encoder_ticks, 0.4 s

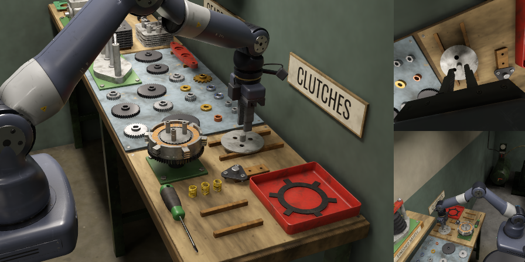R joints -12 59 55 0 66 15, 636 119 69, -1 -1 -100, -6 -100 1, 26. Torso joints 478. Base. Camera 83 -880 715, 33 79 -51, 92 -39 0
1914,2718,2679,2044,2804,2221,26,478,0,0,2048

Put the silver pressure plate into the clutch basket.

1914,2735,2677,2043,2786,2199,26,478,0,0,2048
